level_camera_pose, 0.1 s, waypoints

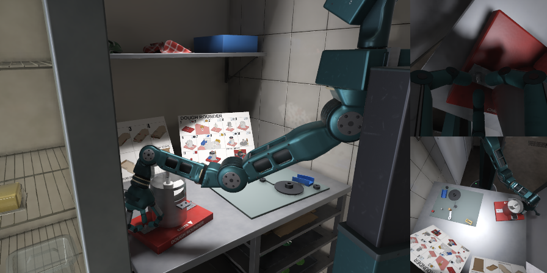R -202 551 793, 8 99 9, 67 -12 73, 23, tips 0 -20 136, 17 10 136, -17 10 136. Base. Camera 601, 0 29 96, 100 1 0
R450638448508599509567488573023t500500500i500500500m500500500 B500500500

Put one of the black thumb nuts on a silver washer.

R449633448509599510568487572022 B501500500
